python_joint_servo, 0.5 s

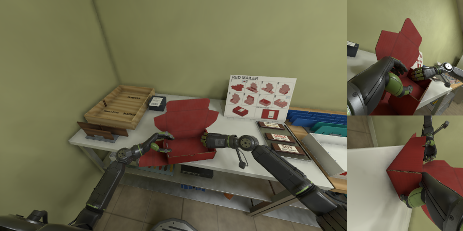R joints 40 40 -52 92 87 -42 -100, 540 -102 25, 69 23 -69, -30 95 1, 5, tips 15 39 123, 20 58 124, 4 59 124, -13 60 122, -27 60 110. L joints -3 18 -2 102 104 -47 -22, 438 94 89, 7 -96 -26, -90 5 -44, 43, tips 15 -18 124, 21 -76 126, 4 -76 125, -13 -77 122, -27 -78 109. Torso joints 453. Base. Camera 100 15 581, 74 14 -66, 18 -98 0
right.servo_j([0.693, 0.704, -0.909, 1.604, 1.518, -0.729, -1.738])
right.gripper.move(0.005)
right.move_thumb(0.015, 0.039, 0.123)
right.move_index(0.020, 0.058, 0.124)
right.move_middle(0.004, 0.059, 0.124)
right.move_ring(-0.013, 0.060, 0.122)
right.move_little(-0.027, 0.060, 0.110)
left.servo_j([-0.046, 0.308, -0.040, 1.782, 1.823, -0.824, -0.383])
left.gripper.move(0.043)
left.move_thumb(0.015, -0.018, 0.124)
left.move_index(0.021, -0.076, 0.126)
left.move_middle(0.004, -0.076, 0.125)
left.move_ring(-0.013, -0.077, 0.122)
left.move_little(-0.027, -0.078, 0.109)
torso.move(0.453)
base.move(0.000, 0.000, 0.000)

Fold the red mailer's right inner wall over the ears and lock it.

right.servo_j([0.660, 0.695, -0.908, 1.583, 1.530, -0.696, -1.804])
right.gripper.move(0.006)
right.move_thumb(0.017, 0.036, 0.122)
right.move_index(0.020, 0.060, 0.124)
right.move_middle(0.004, 0.063, 0.125)
right.move_ring(-0.013, 0.065, 0.121)
right.move_little(-0.027, 0.065, 0.110)
left.servo_j([-0.047, 0.300, -0.040, 1.769, 1.827, -0.826, -0.393])
left.gripper.move(0.049)
left.move_thumb(0.011, -0.012, 0.125)
left.move_middle(0.004, -0.076, 0.126)
left.move_little(-0.029, -0.078, 0.109)
